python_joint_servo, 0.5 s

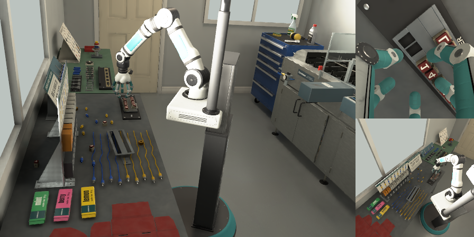R joints 16 30 108 -4 40 -128, 556 -157 73, 2 -6 -100, -43 90 -6, 63, tips 0 -39 147, 37 -12 146, 23 32 147, -23 32 146, -37 -12 146. Torso joints 693. Base. Camera -221 1751 883, 19 -89 -42, -97 -24 8
arm.servo_j([0.282, 0.518, 1.886, -0.077, 0.699, -2.236])
arm.gripper.move(0.063)
arm.move_thumb(0.000, -0.039, 0.147)
arm.move_index(0.037, -0.012, 0.146)
arm.move_middle(0.023, 0.032, 0.147)
arm.move_ring(-0.023, 0.032, 0.146)
arm.move_little(-0.037, -0.012, 0.146)
torso.move(0.693)
base.move(0.000, 0.000, 0.000)

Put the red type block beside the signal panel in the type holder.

arm.servo_j([0.007, 0.537, 1.816, -0.019, 0.813, -1.957])
arm.move_index(0.038, -0.012, 0.146)
